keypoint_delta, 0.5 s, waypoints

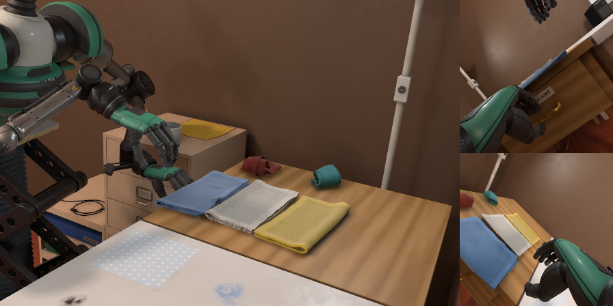R -133 367 975, 27 96 -7, 93 -28 -23, 50, tips 15 14 124, 21 79 125, 4 80 125, -13 80 121, -28 82 109. L -99 557 1155, 51 79 -34, -66 61 44, 24, tips 15 -27 124, 21 -66 126, 4 -67 125, -13 -67 122, -28 -69 110. Base. Camera 670, 2 33 94, 100 -7 0

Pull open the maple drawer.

R500500500496501501504499499t500500500i500500500m500500500r500500500l500500500 L507510495497502503503497499t500500501i500501500m500499500r500500500l500500500 B500500500
